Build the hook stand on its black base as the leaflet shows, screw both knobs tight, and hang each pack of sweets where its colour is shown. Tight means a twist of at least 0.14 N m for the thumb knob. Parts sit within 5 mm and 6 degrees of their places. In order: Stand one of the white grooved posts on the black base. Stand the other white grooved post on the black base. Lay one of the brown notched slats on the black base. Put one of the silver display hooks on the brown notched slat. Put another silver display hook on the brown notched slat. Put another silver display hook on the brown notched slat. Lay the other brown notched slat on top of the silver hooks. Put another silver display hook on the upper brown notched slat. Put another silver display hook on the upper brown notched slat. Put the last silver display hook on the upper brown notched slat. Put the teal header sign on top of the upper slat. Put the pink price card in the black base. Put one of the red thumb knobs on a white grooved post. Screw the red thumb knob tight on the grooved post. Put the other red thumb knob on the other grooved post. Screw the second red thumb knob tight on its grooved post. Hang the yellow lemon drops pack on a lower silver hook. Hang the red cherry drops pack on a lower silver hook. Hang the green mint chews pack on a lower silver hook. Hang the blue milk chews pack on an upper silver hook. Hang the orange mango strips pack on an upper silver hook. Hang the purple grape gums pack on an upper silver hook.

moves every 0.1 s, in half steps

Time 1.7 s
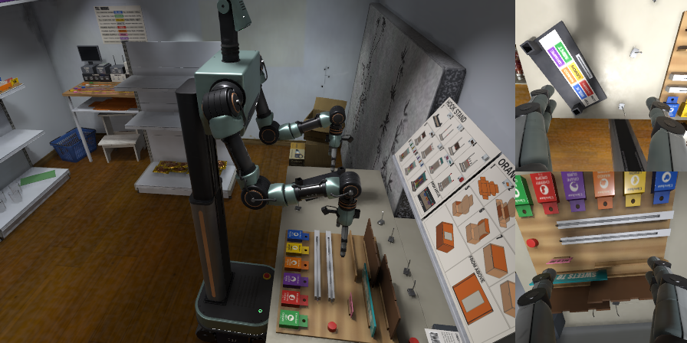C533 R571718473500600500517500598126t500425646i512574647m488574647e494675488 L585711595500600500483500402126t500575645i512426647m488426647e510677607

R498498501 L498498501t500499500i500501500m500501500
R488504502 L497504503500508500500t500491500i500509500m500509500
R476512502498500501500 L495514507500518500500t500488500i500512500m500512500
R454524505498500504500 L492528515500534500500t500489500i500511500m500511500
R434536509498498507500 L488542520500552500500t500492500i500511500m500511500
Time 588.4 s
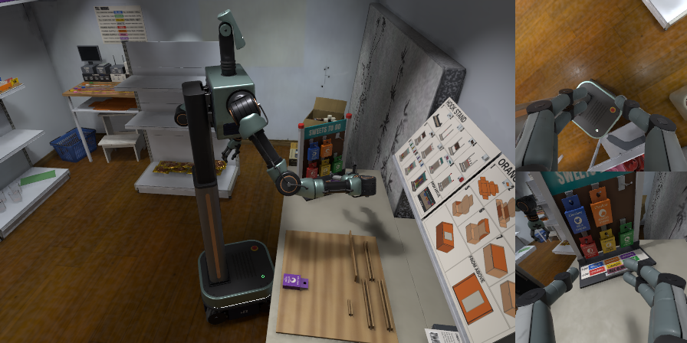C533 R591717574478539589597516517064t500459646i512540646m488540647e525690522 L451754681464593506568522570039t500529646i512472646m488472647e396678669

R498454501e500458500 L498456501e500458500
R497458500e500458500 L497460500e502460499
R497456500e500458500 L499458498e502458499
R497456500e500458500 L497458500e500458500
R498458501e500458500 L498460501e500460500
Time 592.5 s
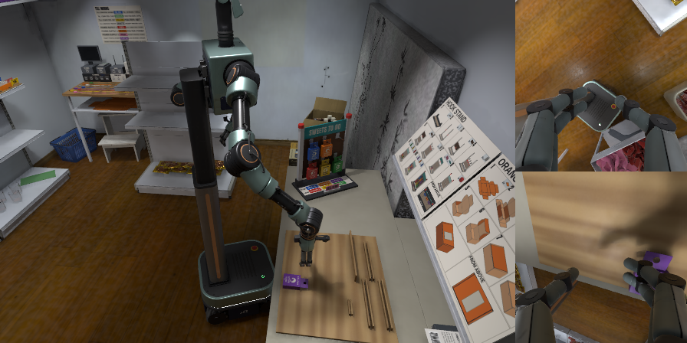C533 R536748480495597524501524403064t500459646i512540646m488540647e484637483 L451728681464593506568522570039t500529646i512472646m488472647e397650669

R447494416472522508500
R458494431478518505500
R472494451483512504500
R484494475490506503500
R494496492496502501500
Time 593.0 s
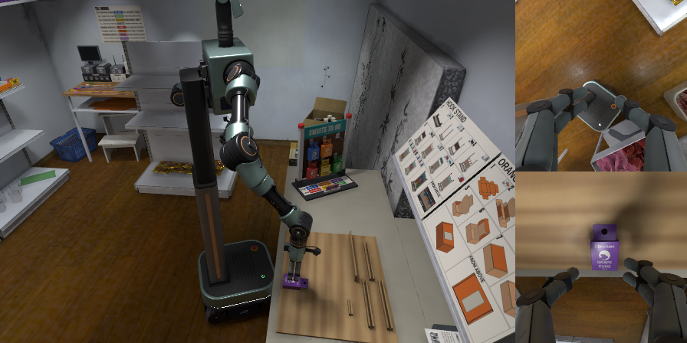C533 R527747464492599508486507401064t500459646i512540646m488540647e483629479 L451728681464593506568522570039t500529646i512472646m488472647e397650669

hold
hold
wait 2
R503496503
hold
hold
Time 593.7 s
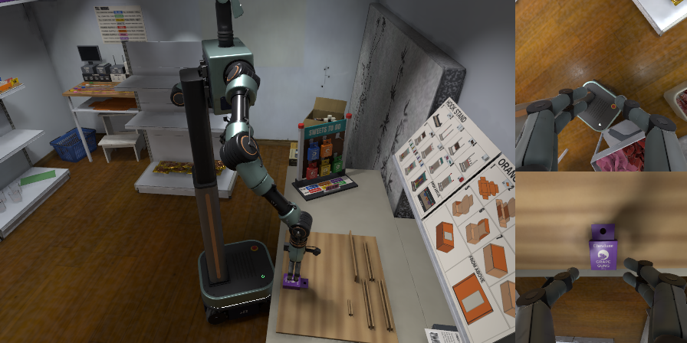C533 R527747463492599507486506401064t500459646i512540646m488540647e483629479 L451728681464593506568522570039t500529646i512472646m488472647e397650669

R500498503
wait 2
R500512500500502500500
R502526499
R500538500499504498500
R499544498
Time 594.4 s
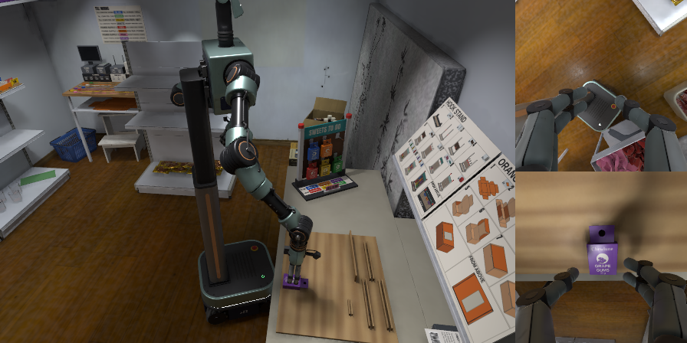C533 R527752463493599508485506401064t500459646i512540646m488540647e482636482 L451728681464593506568522570039t500529646i512472646m488472647e397650669

R498544501
R498540504
R498534504
R498528504
R498516504
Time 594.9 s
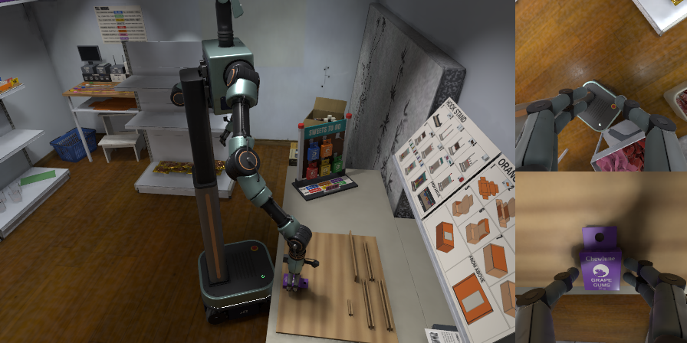C533 R526763463493599507484506401064t500459646i512540646m488540647e484648490 L451728681464593506568522570039t500529646i512472646m488472647e397650669

R500504503500502500500
R498498501
hold
Rt500504500i500496500m500496500
Rt500505500i500495500m500495500
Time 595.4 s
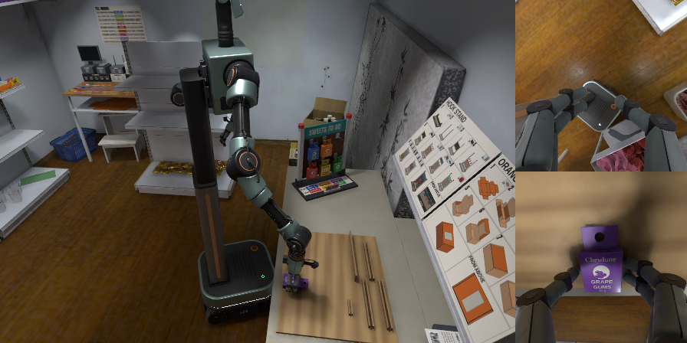C533 R526763463493599507483506402063t500460646i512540646m488539647e484649491 L451728681464593506568522570039t500529646i512472646m488472647e397650669

Rt500505500m500495500
Rt500505500i500495500m500495500
Rt500505500i500495500m500495500
Rt500500499m500499500
Rt500506499m500496499
Rt500513497i500492499m500491498
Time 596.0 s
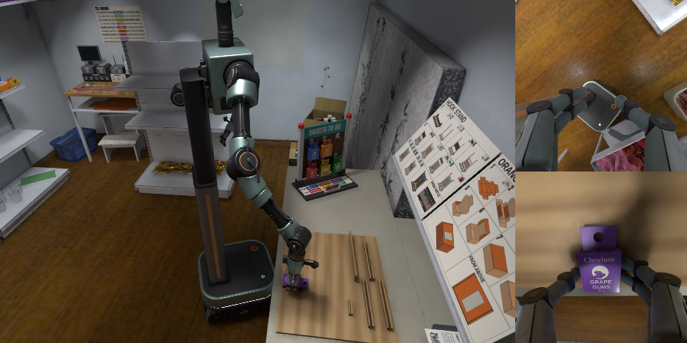C533 R526763463493599507483506402053t500464645i512534646m488534647e484649491 L451728681464593506568522570039t500529646i512472646m488472647e397650669

Rt500519496i500489498m500487497
Rt500517496i500488498
R501496502t500517496i500486497m500486497
R501482502
R500466500
R499448498
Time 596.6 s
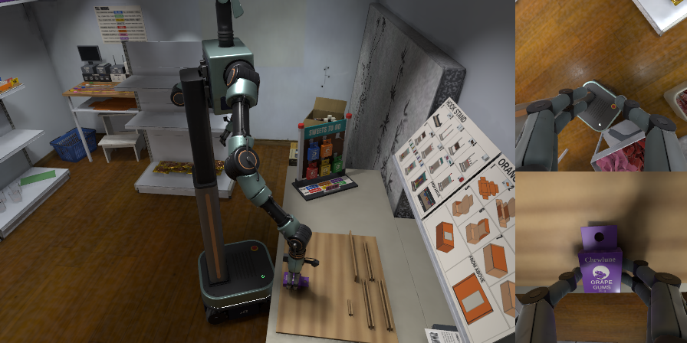C533 R526760463493599507483506402050t500466645i512534646m488534646e483645488 L451728681464593506568522570039t500529646i512472646m488472647e397650669

R498438501
R500444503
R500458506
R501478504
hold
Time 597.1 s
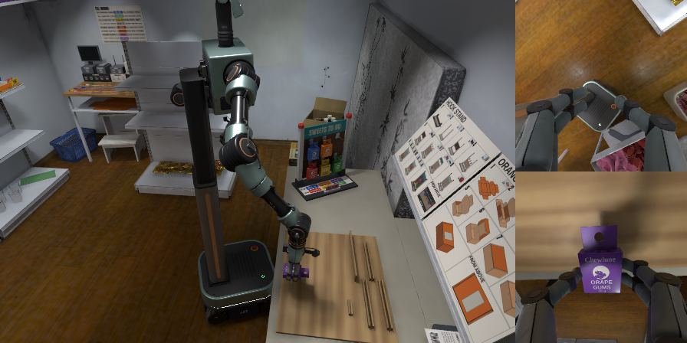C533 R526749464493599507484506402050t500466645i512534646m488534646e482630479 L451728681464593506568522570039t500529646i512472646m488472647e397650669

hold
hold
R509498514503500500500
R520498530507498499500
R536496548512498495500
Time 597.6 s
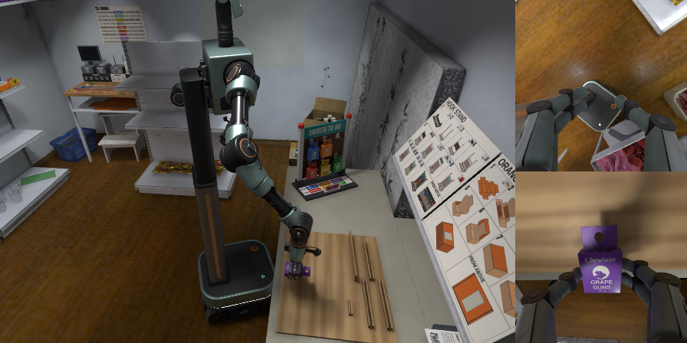C533 R528749466493599510484509402050t500466645i512534646m488534646e483632480 L451728681464593506568522570039t500529646i512472646m488472647e397650669

R548496567518496493500
R560492580521496490500
R566488588523494491500
R569482591525492489500
R569478588525492489500
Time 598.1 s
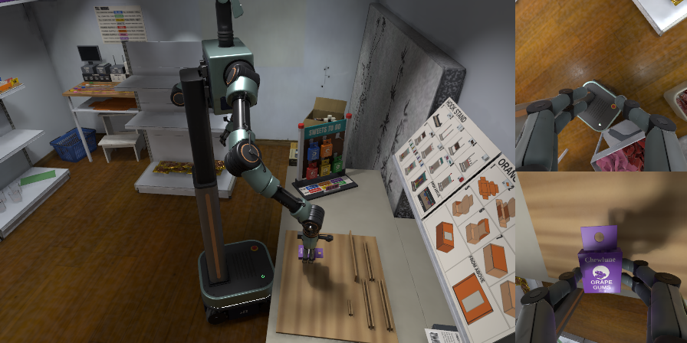C533 R544747487500596528490528405050t500466645i512534646m488534646e485639484 L451728681464593506568522570039t500529646i512472646m488472647e397650669

R571472590524492488500
R569468588524490488500
R566464588524490488500
R565460586522490486500
R563456583522488486500
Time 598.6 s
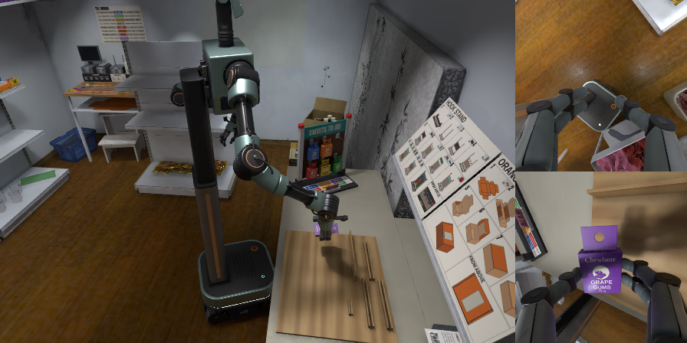C533 R563738510507587548503548413050t500466645i512534646m488534646e491646489 L451728681464593506568522570039t500529646i512472646m488472647e397650669

R561450582522486486500
R561446582522486486500
R557442580521486485500
R556438581523484483500
R553434578523484483500
